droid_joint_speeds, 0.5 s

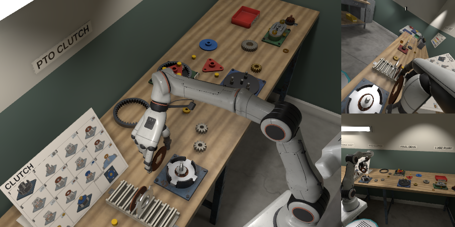R joints -20 22 78 3 104 -125, 518 302 146, -9 -6 -99, -33 94 -2, 68, tips 22 5 176, 21 126 178, 9 63 94, -14 59 84, -30 58 76. Torso joints 399. Base. Camera -159 778 1275, 53 -42 -73, -62 -78 0

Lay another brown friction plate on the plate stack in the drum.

[0.23, -0.29, 0.41, 0.03, 0.04, -0.31, 0.61, 0.000, 0.000, 0.000, 0.000, 0.000, 0.000, 0.000, 0.000, 0.000, 0.000, 0.000, 0.000, 0.000, 0.000, 0.000, 0.000, 0.000, 0.000, 0.000]
